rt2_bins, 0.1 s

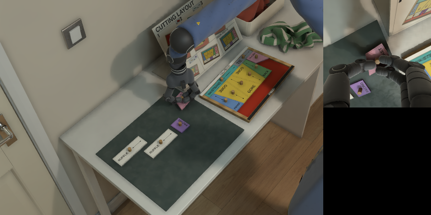R 731 28 27, 0 -4 -100, -52 -86 3, 2, tips 0 -14 159, 15 13 161, -15 7 158. Camera -47 860 1313, 48 -44 -76, -75 -66 -9

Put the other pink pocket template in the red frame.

0 126 122 135 128 127 121 255 128 128 128 128 128 128 128 128 128
